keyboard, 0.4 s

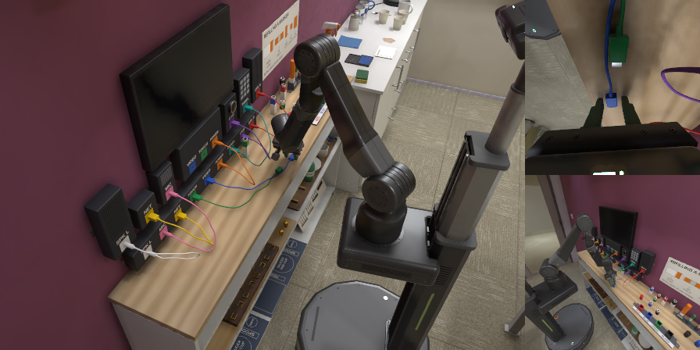R 116 1093 1322, 19 91 38, -90 0 45, 32. Base. Camera 1113, 0 67 74, 100 0 0

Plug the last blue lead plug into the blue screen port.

> f1 w1 x32
